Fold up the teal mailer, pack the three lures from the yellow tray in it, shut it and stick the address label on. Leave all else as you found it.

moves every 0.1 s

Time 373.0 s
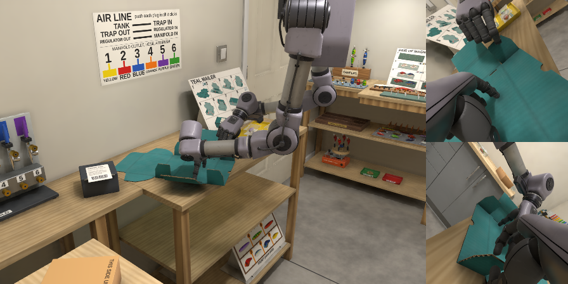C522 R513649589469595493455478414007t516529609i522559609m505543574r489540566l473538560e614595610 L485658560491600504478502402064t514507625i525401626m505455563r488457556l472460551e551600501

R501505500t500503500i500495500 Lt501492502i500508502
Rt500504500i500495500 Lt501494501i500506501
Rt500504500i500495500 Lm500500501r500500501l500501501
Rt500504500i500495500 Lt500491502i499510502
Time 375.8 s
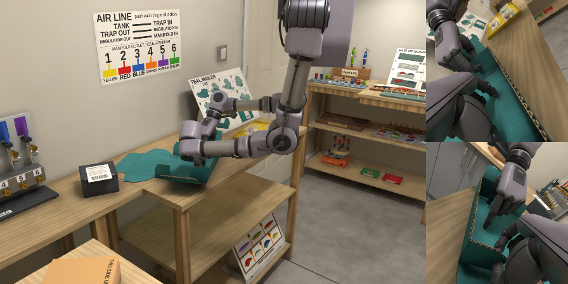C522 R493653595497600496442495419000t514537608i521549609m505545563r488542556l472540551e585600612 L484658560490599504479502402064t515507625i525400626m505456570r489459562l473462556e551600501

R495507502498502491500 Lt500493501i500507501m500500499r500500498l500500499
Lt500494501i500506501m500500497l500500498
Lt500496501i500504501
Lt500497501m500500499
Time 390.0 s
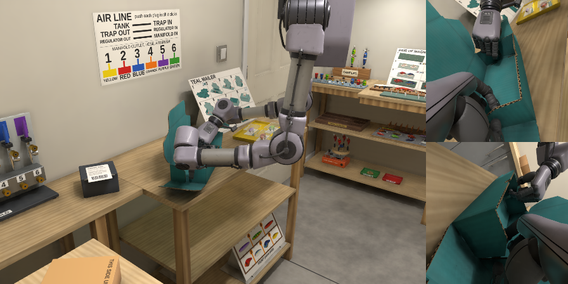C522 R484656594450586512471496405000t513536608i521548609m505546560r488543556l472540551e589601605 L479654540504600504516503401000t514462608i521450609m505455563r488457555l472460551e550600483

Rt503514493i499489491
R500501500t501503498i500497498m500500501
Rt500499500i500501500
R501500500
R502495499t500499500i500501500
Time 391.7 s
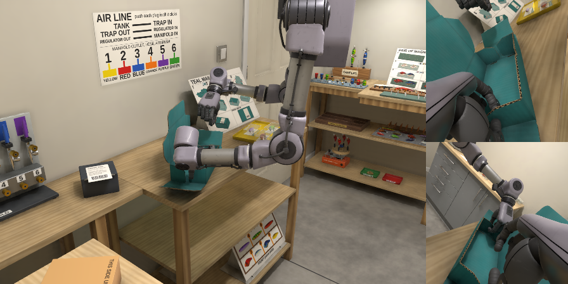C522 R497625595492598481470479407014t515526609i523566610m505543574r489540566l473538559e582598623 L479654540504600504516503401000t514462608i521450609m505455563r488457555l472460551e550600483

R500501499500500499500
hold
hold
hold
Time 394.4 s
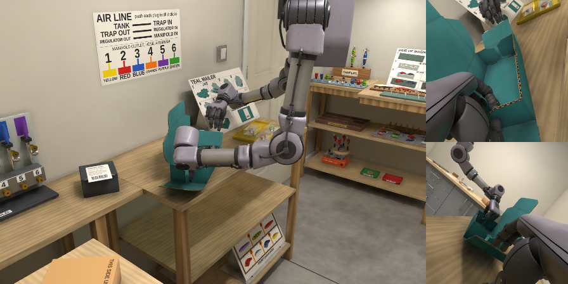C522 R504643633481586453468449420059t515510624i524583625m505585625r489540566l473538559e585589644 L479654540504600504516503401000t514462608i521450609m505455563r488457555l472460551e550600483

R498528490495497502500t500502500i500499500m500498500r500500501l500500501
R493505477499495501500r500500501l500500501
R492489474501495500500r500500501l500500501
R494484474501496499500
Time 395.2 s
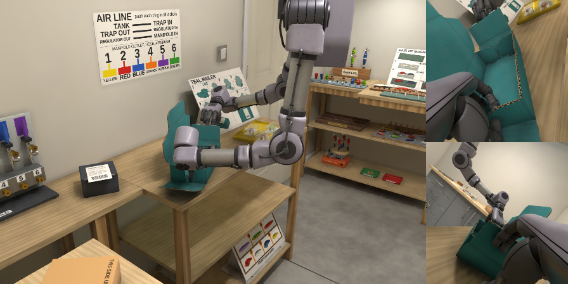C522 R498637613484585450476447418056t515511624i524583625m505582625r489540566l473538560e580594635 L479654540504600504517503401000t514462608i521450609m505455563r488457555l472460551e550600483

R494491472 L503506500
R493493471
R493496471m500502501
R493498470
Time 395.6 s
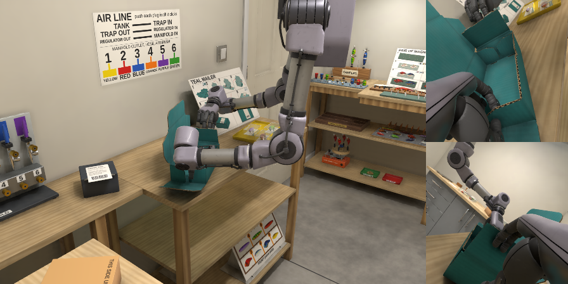C522 R495635601485585449477447419057t515511624i524582625m505584626r489540566l473538560e579596627 L479654540504600504517503401000t514462608i521450609m505455563r488457555l472460551e550600483

R494504471m500501500
R495509473m500499499
R495513477
R495515483
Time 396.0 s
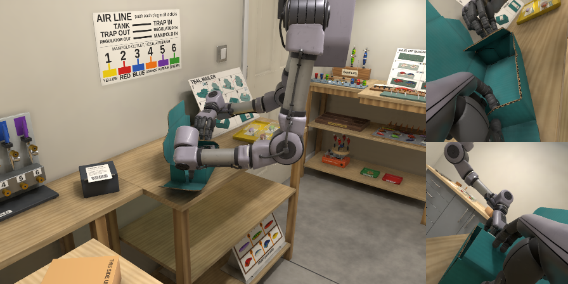C522 R492639590485585449477447419056t515511624i524581625m505583625r489540566l473538560e577599619 L479654540504600504517503401000t514462608i521450609m505455563r488457555l472460551e550600483

R496514488i500503500
R498511492
R500506496i500501500m500501501
Ri500499500 L503506499500500498500
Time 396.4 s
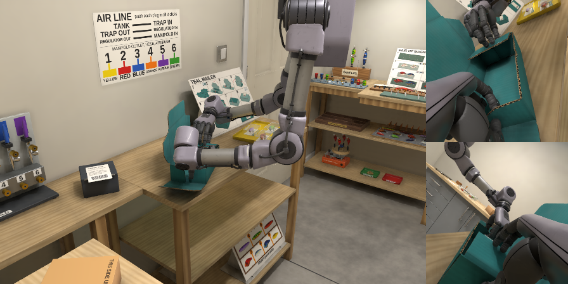C522 R491642588485585449477447419058t515510624i524584625m505583625r489540566l473538560e575599616 L479654540504600504517503401000t514462608i521450609m505455563r488457555l472460551e550600483

hold
hold
R500504499506500498500i500497500m500497500
R500507498512500497500i499494500m500493500
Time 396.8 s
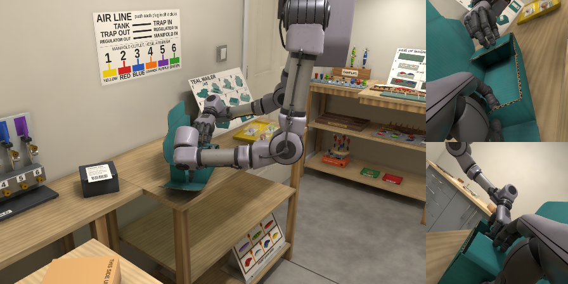C522 R491643587486588454476452416057t515510624i524581625m505583625r489540566l473538560e575599616 L479654540504600504517503401000t514462608i521450609m505455563r488457555l472460551e550600483

R500508497515499496500i499491500m500489500
R501509498515500495500i499489500m500488500
R500509500515500496500i499489500m500501500
R501509501514500496500i499489500
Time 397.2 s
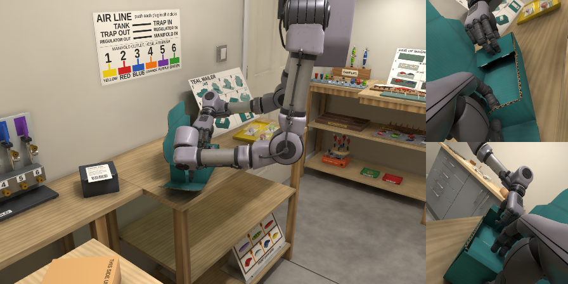C522 R491647588492596474474473407047t515511624i523570626m505576626r489540566l473538560e575599614 L479654540504600504517503401000t514462608i521450609m505455563r488457555l472460551e550600483

R501507501512500497500t500506500i500498499m500496499l500500499
R501507501510500498500t500508500i500499499m500492499r500500499l500500498
R502506502507500498500t500508500i500499499m500491499r500500498l500500498
R503505502504500499500t500506499i500496499m500495499r500500498l500500498
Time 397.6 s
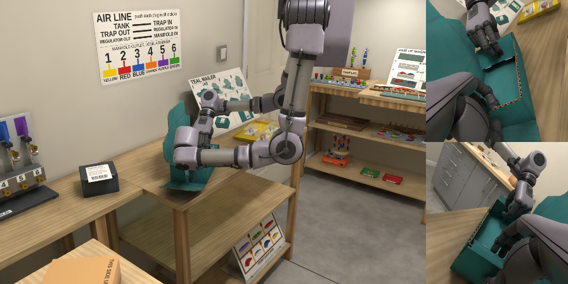C522 R492650588495599486473485405037t515518624i522569625m505571625r489540565l473538558e574600611 L479654540504600504516503401000t514462608i521450609m505455563r488457555l472460551e550600483

R503503503503500499500t500505499i500495499m500495499r500500498
R502502503503500499500t500504500i500495500
R501501503503500499500t500503500i500495500m500495500
R502500503504500499500t500503500i500495500
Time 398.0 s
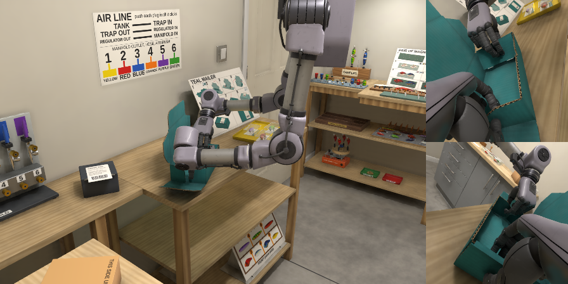C522 R492650589497599490473490404030t515523624i522567625m505568625r489540563l473538557e575600611 L479654540504600504516503401000t514462608i521450609m505455563r488457555l472460551e550600483

R502500503503500499500t500503499i499494499m500494499
R501500502502500499500t500503500i499493499m500494499
Rt500503500
Ri500494499m500495499
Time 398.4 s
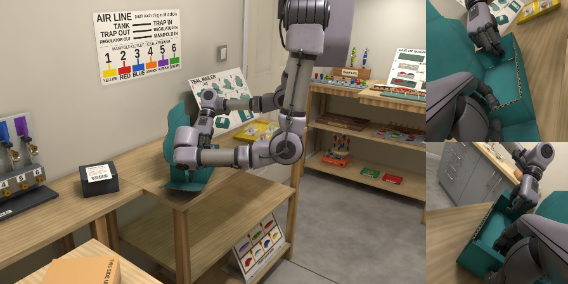C522 R492651590498600493472493404023t515526624i522564625m505565625r489540563l473538557e575600611 L479654540505600504516503401000t514462608i521450609m505455563r488457555l472460551e550600483

Rt500503500i499494499m500495499
R501500501t500504500i499493499m500494499r500500499l500500499 L501500501500500500500
Rt500506499i499493499m500494499
Rt501508498i499493498m500494498
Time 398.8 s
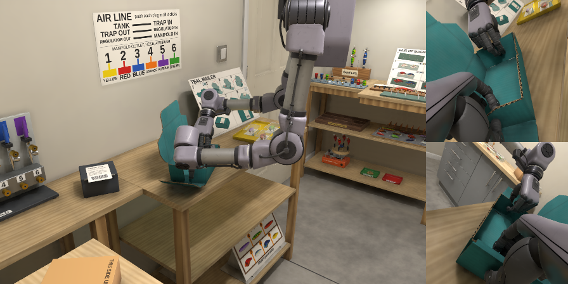C522 R493651590498600493472493404018t515527624i522560625m505561625r489540562l473538556e575600611 L479654540504600504516503401000t514462608i521450609m505455563r488457556l472460551e550600483

Rt501510497i499492498m500493498r500501499
Rt501511497l500501499
Rt501512497
Rt501513497i499494498m500495498r500500499
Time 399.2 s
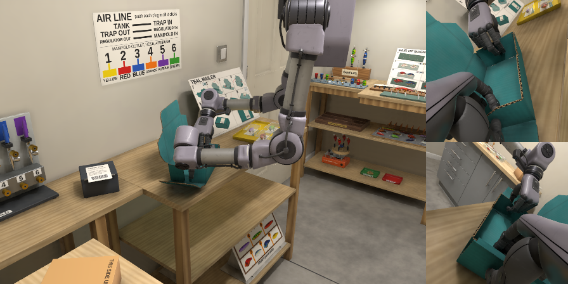C522 R493651590498600493472493404012t515530623i521557625m505557624r489541562l473539555e575600611 L479654540504600504516503401000t514462608i521450609m505455563r488457556l472460551e550600483

Rt501514496i499493498m500494498l500500499
Rt502515496i499492498m500493498r500500499
R499500498t502516495i499491497m500493497r500500499
R498499498t502518495i499490497m500492497
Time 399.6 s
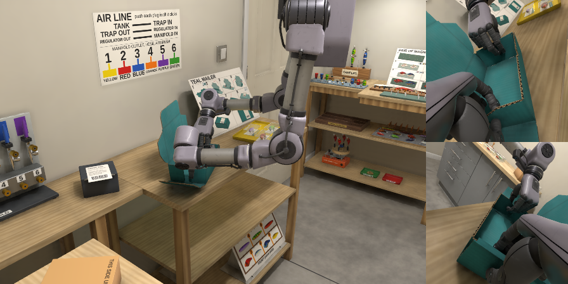C522 R493651590498600493472493404010t515530623i521555625m505556625r488541560l473538555e575600611 L479654540504600504517503401000t514462608i521450609m505455563r488457556l472460551e550600483

Rt502520494m500492497r500500499l500500499
R499499498t502521493i499490496m500491496
Rt503522493i499489496r500501499
Rt503523491m500491495r500501499l500501499
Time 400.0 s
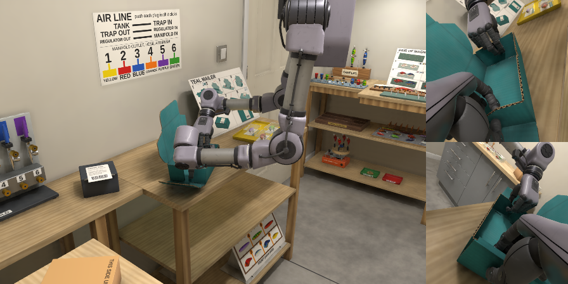C522 R492650590498600493472493404005t515533623i521553625m505554624r488542559l473539554e574600611 L479654540504600504517503401000t514462608i521450609m505455563r488457556l472460551e550600483

Rt503524491i499490496m500491495r500501499
Rt503524491i499488495m500490495r500500498l500501499
Rt503523491r500500498l500501498
R500501499t503520493i499489496m500491496r500501498
R500502500499500500500t502517494i499491497m500493497
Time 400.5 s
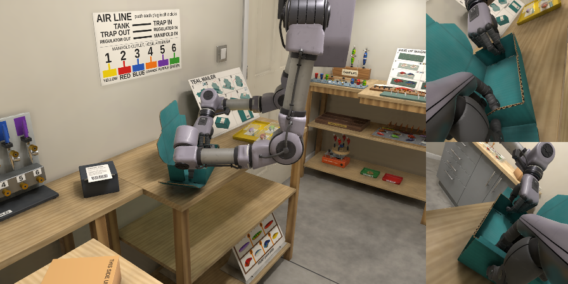C522 R492650590498600493472493404004t515534623i521552625m505553624r488543557l472540551e574600611 L479654540504600504517503401000t514462608i521450609m505455563r488457556l472460551e550600483

R500504500498500500500t502514495i499493497m500494497
R500505501497500501500t502511497i500494498m500495498r500500499
R501506501t501509498i500496499m500497499
R501509501498500500500t501508498
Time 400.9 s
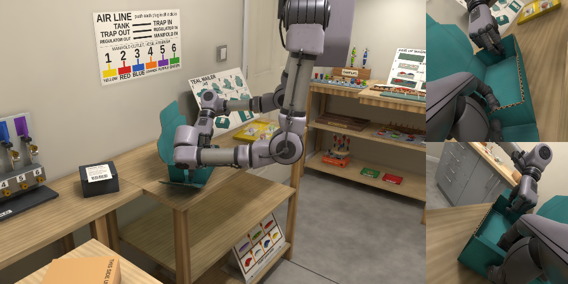C522 R492651590497599490473489404005t515533623i521553626m505554625r488543556l472540551e574600612 L479654540504600504516503401000t514462608i521450609m505455563r488457556l472460551e550600483

R501511501i500496498
R502512501499500500500t501507498m500497499
R502514501t501508498i500495498m500496498
R502515501t501512497i499494498m500495498
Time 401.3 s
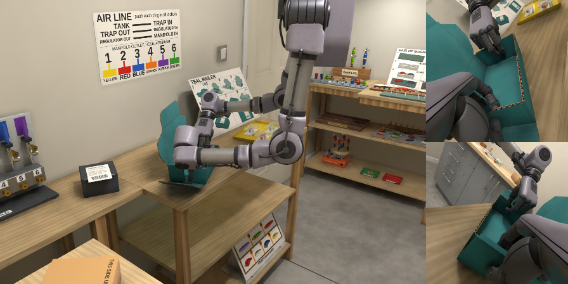C522 R492652590495599488473487404005t516532624i521552625m505553624r488543555l472540551e574599612 L479654540504600504517503401000t514462608i521450609m505455563r488457556l472460551e550600483

R502516501t501516495i499492497m500493496
Rt501517495
R503515502t501516495m500494497
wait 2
R503511501t501518495i499492497m500493497
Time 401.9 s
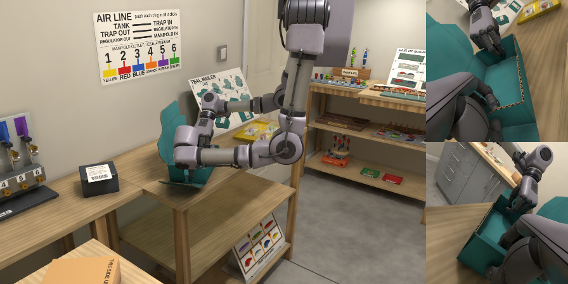C522 R492652590494599489474488404004t516532624i521551625m505552624r488543554l472540551e575600612 L479654540504600504517503401000t514462608i521450609m505455563r488457556l472460551e550600483

R502508501t502520493i499491496m500492496
R502504500t502521493
R502501500
R501498499i499490496
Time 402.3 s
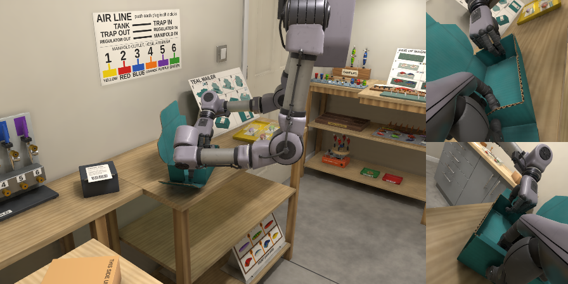C522 R492652590496599489473488404004t515533624i521552625m505552624r488543555l472540551e574600612 L479654540504600504517503401000t514462608i521450609m505455563r488457556l472460551e550600483

R501495499
hold
R501500499
R501504500
